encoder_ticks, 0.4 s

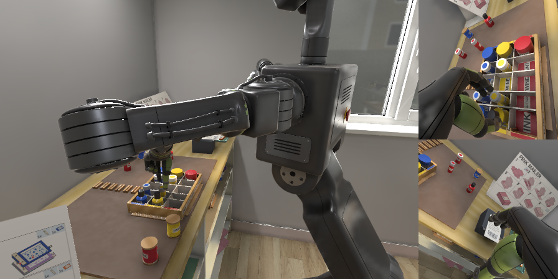R joints 53 84 -41 127 -97 68 -160, 402 -302 1050, -1 0 -100, 92 40 -1, 96, tips 15 -12 123, 21 106 124, 4 106 125, -13 107 122, -28 104 102. L joints 88 72 -109 134 49 -47 44, 380 208 913, 0 3 -100, -84 54 2, 46, tips 15 -16 124, 24 -78 126, 6 -78 126, -10 -40 65, -21 -40 59. Torso joints 442. Base. Camera -159 684 1301, 56 -76 -33, -80 -60 0
2653,3000,1584,3493,942,2819,222,96,15,-12,123,21,106,124,4,106,125,-13,107,122,-28,104,102,3054,2870,802,3569,2601,1515,2544,46,15,-16,124,24,-78,126,6,-78,126,-10,-40,65,-21,-40,59,442,0,0,2048

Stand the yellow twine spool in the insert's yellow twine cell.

2653,2999,1584,3492,941,2820,222,96,15,-12,123,21,106,124,4,106,125,-13,107,122,-28,104,102,3076,3044,763,3591,2861,1614,2073,47,15,-16,124,24,-78,126,6,-78,126,-10,-41,66,-21,-40,59,442,0,0,2048
